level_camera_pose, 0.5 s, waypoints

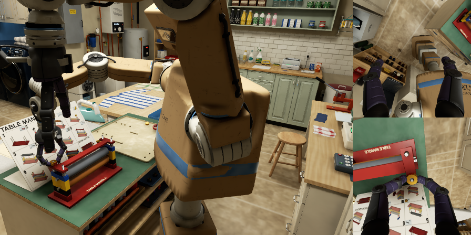R -457 547 844, 0 100 0, -66 0 -76, 20, tips 0 -19 145, 0 18 146. L -215 205 439, 0 100 0, -20 0 98, 126, tips 0 75 146, 0 -74 147. Base. Camera 725, 2 38 93, 100 -4 0
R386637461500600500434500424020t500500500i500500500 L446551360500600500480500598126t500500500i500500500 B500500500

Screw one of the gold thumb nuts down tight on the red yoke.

R386637461500600500422500437004t500525488i500466482
